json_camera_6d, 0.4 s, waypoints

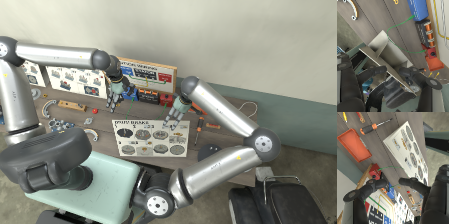R 53 -7 937, -15 34 93, -52 77 -37, 23, tips 0 -22 129, 23 101 131, 0 19 131, -23 102 130. L -218 -74 960, 8 52 85, 72 -62 32, 23, tips 0 21 129, 23 -98 133, 0 -20 131, -23 -103 129. Base. Camera 1208, 0 -38 -93
{"right": {"position": [0.053, -0.007, 0.937], "rotation": [0.842, 0.537, -0.060, -0.518, 0.771, -0.371], "gripper": 0.023, "thumb": [0.000, -0.022, 0.129], "index": [0.023, 0.101, 0.131], "middle": [0.000, 0.019, 0.131], "ring": [-0.023, 0.102, 0.130]}, "left": {"position": [-0.218, -0.074, 0.960], "rotation": [-0.695, -0.586, 0.417, 0.715, -0.624, 0.315], "gripper": 0.023, "thumb": [0.000, 0.021, 0.129], "index": [0.023, -0.098, 0.133], "middle": [0.000, -0.020, 0.131], "ring": [-0.023, -0.103, 0.129]}, "base": [0.000, 0.000, 0.000]}

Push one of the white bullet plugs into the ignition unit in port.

{"right": {"position": [0.052, -0.006, 0.936], "rotation": [0.842, 0.536, -0.059, -0.517, 0.771, -0.372], "gripper": 0.023, "thumb": [0.000, -0.022, 0.129], "index": [0.023, 0.103, 0.128], "middle": [0.000, 0.020, 0.131], "ring": [-0.023, 0.102, 0.129]}, "left": {"position": [-0.218, -0.073, 0.959], "rotation": [-0.695, -0.586, 0.416, 0.715, -0.623, 0.316], "gripper": 0.024, "thumb": [0.000, 0.021, 0.129], "index": [0.023, -0.102, 0.129], "middle": [0.000, -0.020, 0.131], "ring": [-0.023, -0.103, 0.129]}, "base": [0.040, -0.105, -0.094]}
